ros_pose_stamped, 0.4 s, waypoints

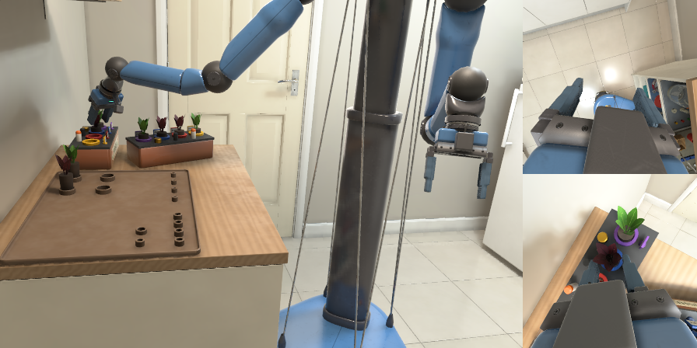R 210 -872 133, -14 -55 -82, -97 25 0, 44. L 410 273 177, 37 7 -93, 17 -98 -1, 94. Base. Camera 1378 248 495, -87 -37 -33, -41 91 5
right_pose: {position: {x: 0.2097, y: -0.8723, z: 0.1332}, orientation: {x: 0.585, y: -0.754, z: 0.183, w: 0.237}}
right_gripper: {position: 0.0444}
left_pose: {position: {x: 0.4097, y: 0.2726, z: 0.1773}, orientation: {x: -0.978, y: -0.084, z: -0.190, w: 0.020}}
left_gripper: {position: 0.0940}
base: {forward: 0.0000, left: 0.0000, turn_left: 0.000}

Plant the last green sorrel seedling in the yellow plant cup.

right_pose: {position: {x: 0.2467, y: -0.8402, z: 0.1821}, orientation: {x: 0.621, y: -0.724, z: 0.196, w: 0.228}}
left_pose: {position: {x: 0.4093, y: 0.2730, z: 0.1762}, orientation: {x: -0.978, y: -0.084, z: -0.190, w: 0.019}}
base: {forward: 0.0000, left: 0.0001, turn_left: 0.000}
